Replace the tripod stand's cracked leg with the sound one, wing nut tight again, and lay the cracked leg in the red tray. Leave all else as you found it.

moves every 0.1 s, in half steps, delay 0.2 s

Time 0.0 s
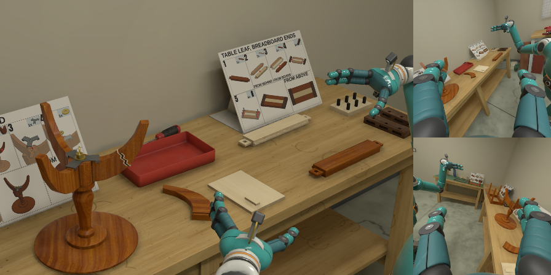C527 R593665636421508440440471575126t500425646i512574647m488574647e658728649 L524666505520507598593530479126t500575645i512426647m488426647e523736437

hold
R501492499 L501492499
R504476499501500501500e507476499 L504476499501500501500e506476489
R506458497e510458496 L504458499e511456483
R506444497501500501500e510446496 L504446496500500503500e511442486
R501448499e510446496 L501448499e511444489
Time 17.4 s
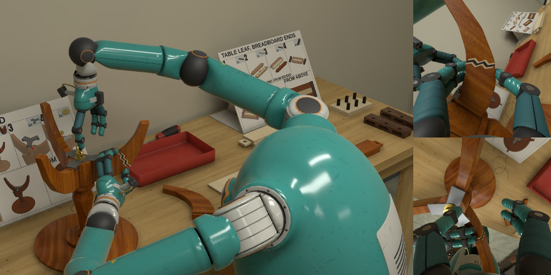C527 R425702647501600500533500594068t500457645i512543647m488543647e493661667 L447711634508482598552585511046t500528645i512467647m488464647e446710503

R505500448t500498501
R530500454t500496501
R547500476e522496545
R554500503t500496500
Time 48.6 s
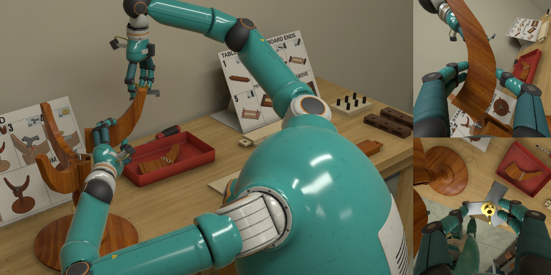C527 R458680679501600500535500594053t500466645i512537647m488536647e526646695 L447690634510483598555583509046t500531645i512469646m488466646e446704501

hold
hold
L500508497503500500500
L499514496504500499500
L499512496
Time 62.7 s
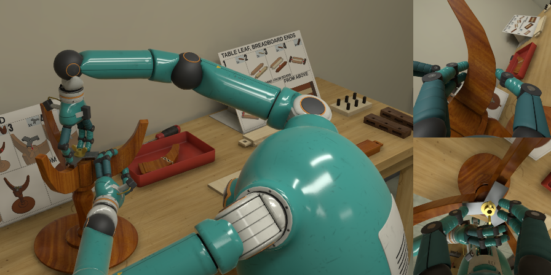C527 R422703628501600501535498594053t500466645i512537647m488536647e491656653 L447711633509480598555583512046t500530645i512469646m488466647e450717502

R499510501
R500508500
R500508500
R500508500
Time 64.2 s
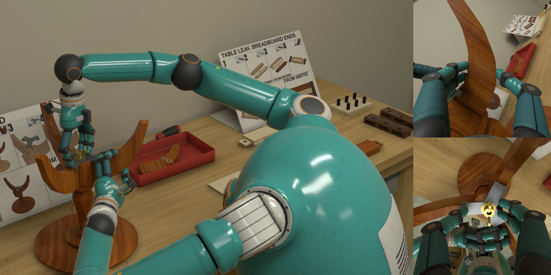C527 R422705629501600501535498594053t500466645i512537647m488536647e491657654 L447711633509480598554583512046t500530645i512469646m488466647e450717502

R500472503t500489500i500507500m500509500
R500464508 L497514500
R500466520500498500500t500496500m500503500 L497514500
R501476530
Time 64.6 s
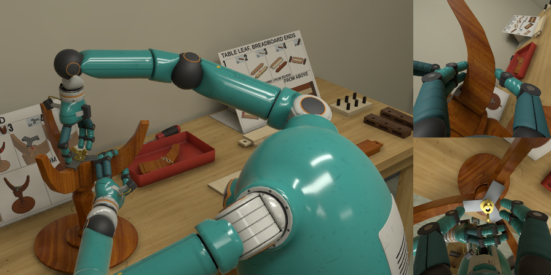C527 R422700629501600501535498594069t500457645i512542647m488542647e491655653 L447711633510479597554583512046t500529645i512468646m488465647e450717502

R503486542497498500500
R503492548
R501498535
R500500514
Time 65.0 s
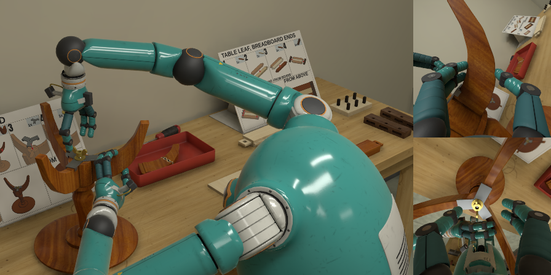C527 R423696637501600500534500594070t500456645i512543646m488543647e492654657 L447711633510479597554583512046t500529645i512468646m488464647e450717502

hold
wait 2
R499510501
R499520501501498499500
R499526501
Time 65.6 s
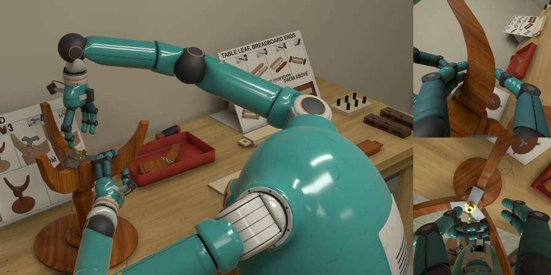C527 R423696639501600500534500594070t500456645i512543646m488543647e493654658 L447711633510479597554584512046t500529645i512468646m488465647e450717502

R499524501
R496516510
R493506521
R497502531
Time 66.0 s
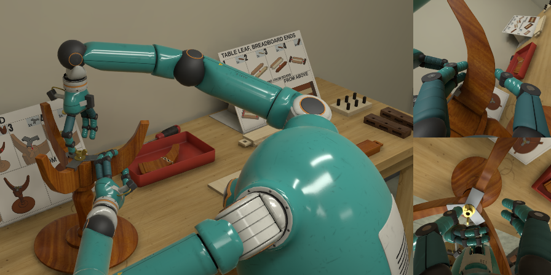C527 R423701640502600501533499595070t500456645i512543646m488543647e492657659 L447711633510479597554584512046t500529645i512468646m488465647e450717502

R507500538501500501500
R528500537e531488557
R545500526t500504501
R552500499
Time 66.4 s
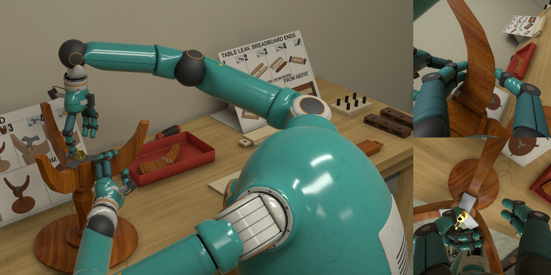C527 R423702646501600501533499595073t500453645i512543646m488543647e495656666 L447711633510479597554583512046t500529645i512468646m488465647e450717502

R545500472
R522500451t500502500
R498502443
R471502453t500498500
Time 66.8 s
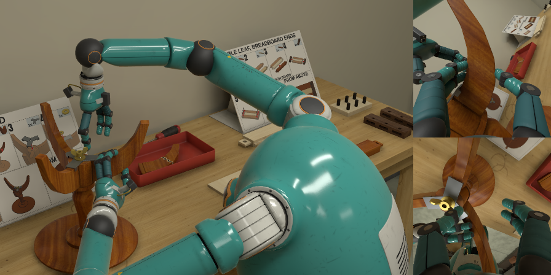C527 R433701644501600501533498594068t500458646i512543646m488543647e500654673 L447711633510479597554584512046t500529645i512468646m488465647e450717502

R449502474499500499500t500497500
R445502504t500496500
R452502531t500495500 Lt500473491m500530490
R474502551
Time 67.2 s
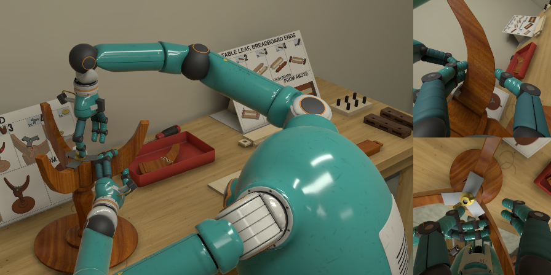C527 R426702636502600501533499595067t500459646i512543646m488543647e493656661 L447711633510479597554584512046t500529645i512468646m488465647e450717502

R500502557
R527500550e529490558
R546500530
R555500499t500503499
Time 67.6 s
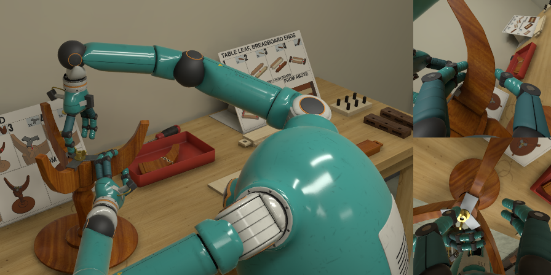C527 R423702646501600500533499594074t500452646i512543646m488543647e495656665 L447711633510479597554584512046t500529645i512468646m488465647e450717502

R548502472t500504499
R524502451
R498502443t500501500
R471502453
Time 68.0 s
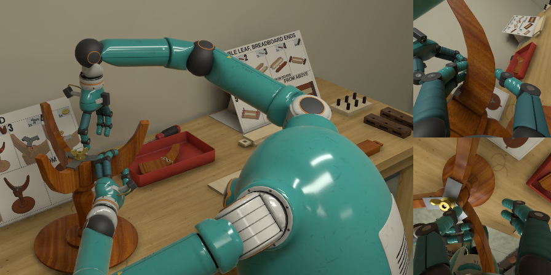C527 R433702645501600501533499594069t500457645i512543646m488543647e500655673 L447711633510479597554584512046t500529645i512468646m488465647e450717502

R452502471t500498501
R446502500t500497501
R452500528t500496501
R471500551
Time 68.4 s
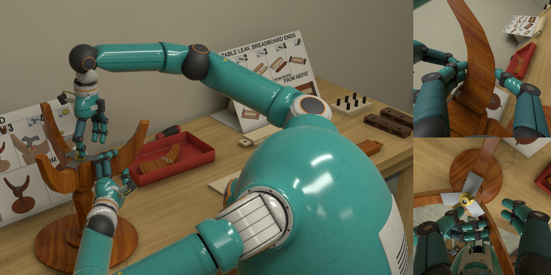C527 R427702636502600501533499595068t500458645i512543646m488543647e493656662 L447711633510479597554584512046t500529645i512468646m488465647e450717502

R497502557t500499500
R525502551e528490557
R545500531t500503500
R552500502
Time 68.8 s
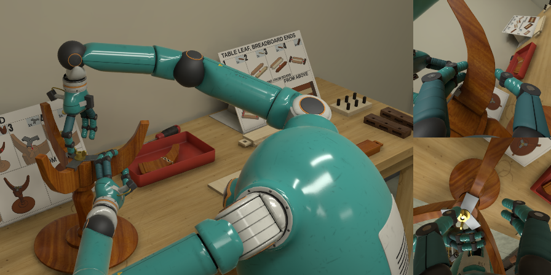C527 R423702645501600500533499594073t500452646i512543646m488543647e495656665 L447711633510479597554584512046t500529645i512468646m488465647e450717502

R550502473t500504500
R527502454t500503499
R502502445
R473502450
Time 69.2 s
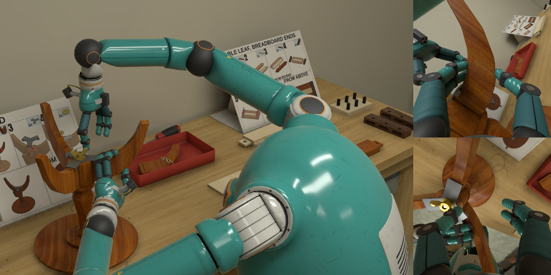C527 R433702645501600501533499594069t500457646i512543646m488543647e500654673 L447711633510479597554584512046t500529645i512468646m488465647e450717502

R452502469t500497500
R445502498
R449502525t500495501
R470502549
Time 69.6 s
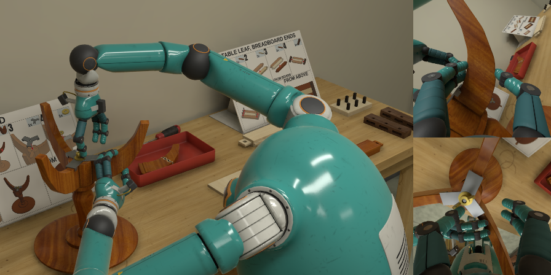C527 R427702636502600501533499595067t500459645i512543646m488543647e494656662 L447711633510479597554584512046t500529645i512468646m488465647e450717502

R495502558
R522500551
R544500533e538486570
R554500503t500503500
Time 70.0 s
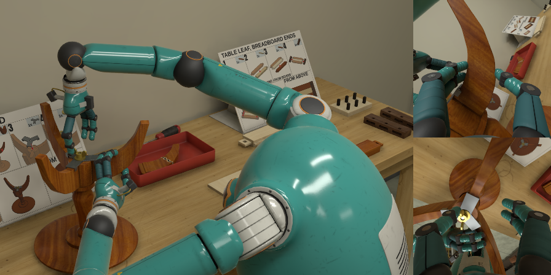C527 R423702645502600500533499594074t500452646i512543646m488543647e494657664 L447711633510479597554584512046t500529645i512468646m488465647e450717502

R550502476t500504500
R529500455t500504500
R505502445
R475502449
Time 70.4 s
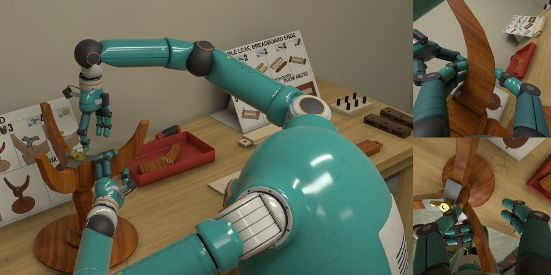C527 R433702645501600501533499594069t500457646i512543646m488543647e500655674 L447711633510479597554584512046t500529645i512468646m488465646e450717502

R454502467t500498500
R446502497t500497500
R452502522t500496499
R469502539t500496499
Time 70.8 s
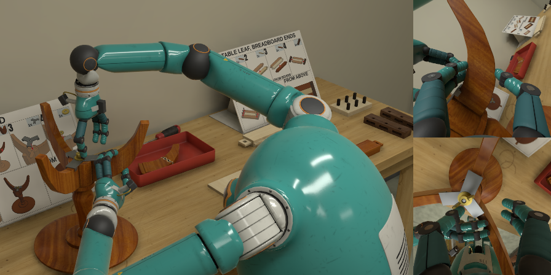C527 R427703636502600501533499595067t500459646i512543646m488543647e494656663 L447711633510479597554584512046t500529645i512468646m488465647e450717502

R490502544
R504502535
R506498523
R493490507t500505501
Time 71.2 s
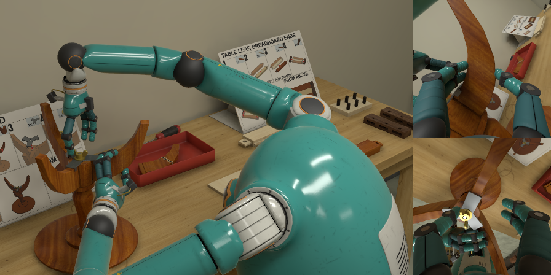C527 R422703643502600500533499595075t500451645i512543646m488543647e493657662 L447711633510479597554584512046t500529645i512468646m488465647e450717502

R480480497t500508501
R484468493t500508501 Li500529490
R494466497t500504500
R500478500t500501500
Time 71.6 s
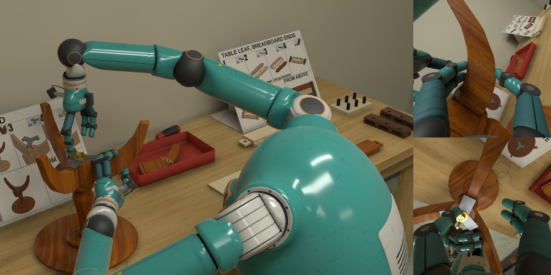C527 R420700644502600501533499594071t500455645i512543646m488543647e491656656 L447711633510479597554584512046t500529645i512468646m488465646e450717502

Rt500499500
hold
R497500500
Rt500499500
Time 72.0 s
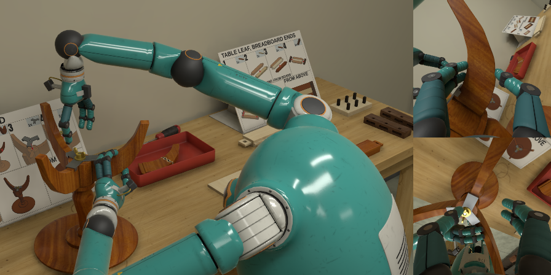C527 R420696644501600501533499594069t500457646i512543646m488543647e491655654 L447711633510479597554584512046t500529645i512468646m488465646e450717502

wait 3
R499502501
hold
R497502503
hold
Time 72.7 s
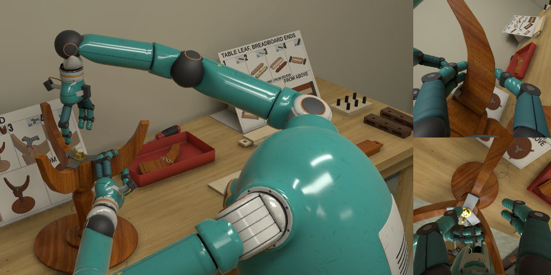C527 R420696644501600501533499594070t500456646i512543646m488543647e491655654 L447711633510479597554584512046t500529645i512468646m488465646e450717502

hold
hold
Rt500508500i500491500m500492500 L500506500t500486497i500515496m500516497
Rt500512500i500488500m500488500 L500498500500500497500t500501500i500501500m500501500
R500500500t500512500i500488500m500488500 L500498500501500499500t500501500i500498500m500498500
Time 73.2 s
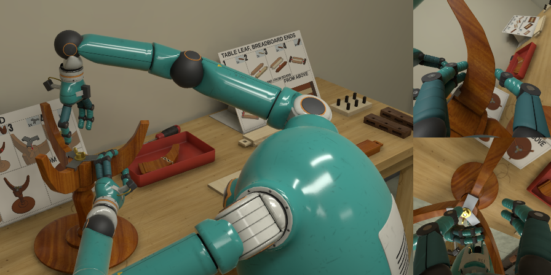C527 R420696644501600501533499594068t500457646i512542647m488542647e491655653 L447711633510480597554584512046t500530645i512468646m488465647e450717502

R501500499500494500500t500512500i500488500m500488500 Lt500502500i500497500m500497500
R504496490500464500500t500512500i500488500m500488500 Lt500502500i500496500m500496500
R504494482500430500500t500512500i500488500m500488500 L499500499t500509500i500492500m500492500
R504494476500414500500t500504499i500498499m500497499e503490497 L497502486t500512500m500493500
